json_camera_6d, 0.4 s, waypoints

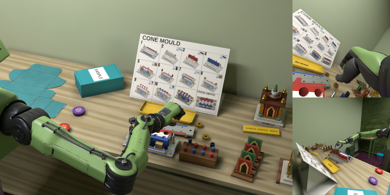R 121 80 1713, 45 35 82, 52 -85 8, 20, tips 15 22 124, 15 71 125, 6 43 74, -10 40 66. Base. Camera 1180, 1 -82 -57
{"arm": {"position": [0.121, 0.080, 1.713], "rotation": [-0.726, -0.388, 0.567, 0.518, -0.851, 0.081], "gripper": 0.020, "thumb": [0.015, 0.022, 0.124], "index": [0.015, 0.071, 0.125], "middle": [0.006, 0.043, 0.074], "ring": [-0.010, 0.040, 0.066]}, "base": [0.000, 0.000, 0.000]}

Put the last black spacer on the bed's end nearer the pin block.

{"arm": {"position": [0.195, 0.106, 1.692], "rotation": [-0.338, -0.637, 0.693, 0.749, -0.628, -0.212], "gripper": 0.020, "thumb": [0.015, 0.022, 0.124], "index": [0.015, 0.071, 0.125], "middle": [0.006, 0.043, 0.074], "ring": [-0.010, 0.040, 0.065]}, "base": [0.000, 0.000, 0.000]}
